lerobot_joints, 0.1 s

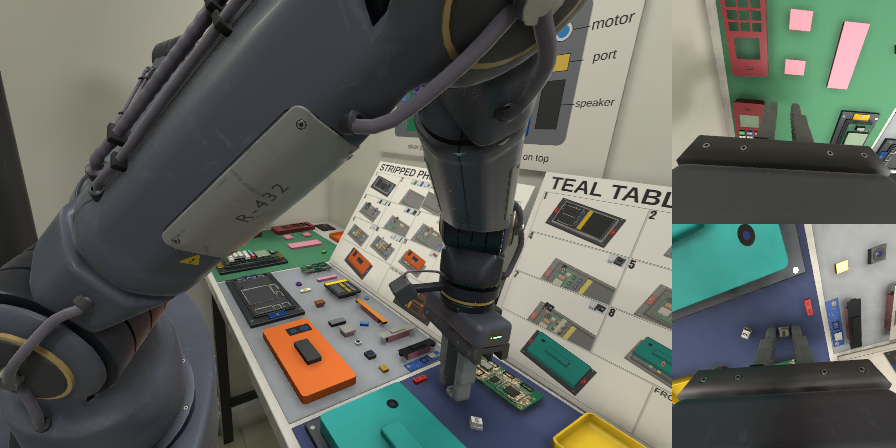R joints 32 37 34 105 -52 55 -134, 450 -263 19, 0 0 -100, 24 97 0, 21. L joints 15 29 -20 82 -8 60 -29, 458 471 92, 0 0 -100, 0 -100 0, 18. Torso joints 458. Base. Camera 114 -512 348, 48 83 -28, 87 -50 3
{"right_j1.pos": 32.5, "right_j2.pos": 37.1, "right_j3.pos": 34.5, "right_j4.pos": 105.3, "right_j5.pos": -52.2, "right_j6.pos": 54.8, "right_j7.pos": -134.4, "right_grip.pos": 19, "left_j1.pos": 14.7, "left_j2.pos": 28.8, "left_j3.pos": -20.5, "left_j4.pos": 82.2, "left_j5.pos": -8.2, "left_j6.pos": 59.8, "left_j7.pos": -28.7, "left_grip.pos": 16, "t1.pos": 458.4, "forward.pos": 0.0, "left.pos": 0.0, "turn_left.pos": 0.0}

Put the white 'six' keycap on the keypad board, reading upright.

{"right_j1.pos": 32.9, "right_j2.pos": 36.9, "right_j3.pos": 34.6, "right_j4.pos": 105.6, "right_j5.pos": -52.1, "right_j6.pos": 54.3, "right_j7.pos": -134.6, "right_grip.pos": 9, "left_j1.pos": 14.7, "left_j2.pos": 28.8, "left_j3.pos": -20.5, "left_j4.pos": 82.2, "left_j5.pos": -8.2, "left_j6.pos": 59.8, "left_j7.pos": -28.7, "left_grip.pos": 16, "t1.pos": 458.4, "forward.pos": 0.0, "left.pos": 0.0, "turn_left.pos": 0.0}
